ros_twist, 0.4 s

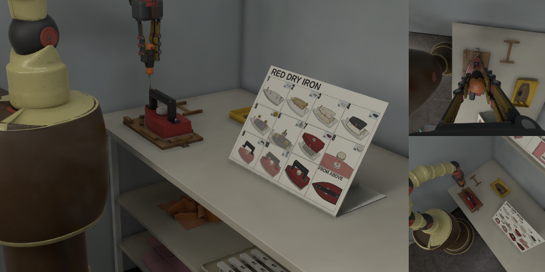R 470 84 243, 0 0 -100, 100 -2 0, 31. Base. Camera -667 -1412 701, 63 68 -37, 74 -68 1

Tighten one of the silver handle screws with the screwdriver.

twist: {linear: {x: -0.005, y: 0.002, z: 0.001}, angular: {x: 0.00, y: 0.00, z: 2.20}}
gripper: {position: 0.022}
cmd_vel: {linear: {x: 0.000, y: 0.000}, angular: {z: 0.000}}
